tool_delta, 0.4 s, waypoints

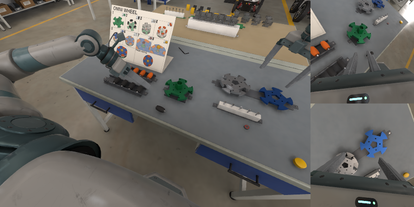R 551 387 457, 0 100 0, 33 0 -94, 128. L -43 408 416, 68 73 -1, 40 -39 -83, 35. Base. Camera 524, 0 80 60, 100 0 0

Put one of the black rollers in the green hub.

R500500500 L507573557485475546500 B500500500
